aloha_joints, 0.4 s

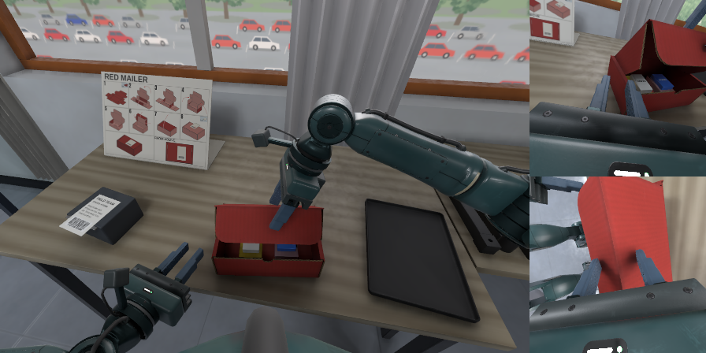R joints 71 29 -68 105 87 -87 -16, 418 -22 176, -5 36 -93, 100 -2 -6, 57. L joints 33 66 -94 136 -58 -58 104, 369 151 105, 91 -37 -18, -38 -93 -1, 26. Torso joints 319. Base. Head 0 41. Camera 113 0 535, 75 0 -66, 0 -100 0
[0.569, 1.143, -1.639, 2.372, -1.019, -1.015, 1.819, 0.23, 1.245, 0.513, -1.188, 1.840, 1.514, -1.516, -0.284, 0.52, 0.319, 0.000, 0.000, 0.000, 0.001, 0.721]

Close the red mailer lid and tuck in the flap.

[0.775, 1.475, -1.528, 2.275, -0.920, -0.276, 2.064, 0.24, 1.211, 0.572, -1.250, 2.048, 1.235, -1.422, -0.189, 0.45, 0.319, 0.000, 0.000, 0.000, -0.002, 0.721]
